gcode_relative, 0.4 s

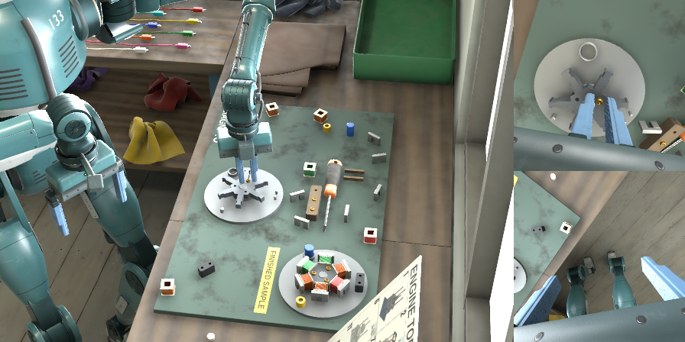R 408 -84 256, 0 0 -100, 0 -100 0, 110. L 357 303 60, 5 -2 -100, 55 83 1, 16. Base. Camera 1441 -524 1301, -58 46 -67, 65 76 -5

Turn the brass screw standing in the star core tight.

T2 G91 G1 X1.6 Y0.3 Z-0.3 A1.1 B2.7 C18.2 S15.6
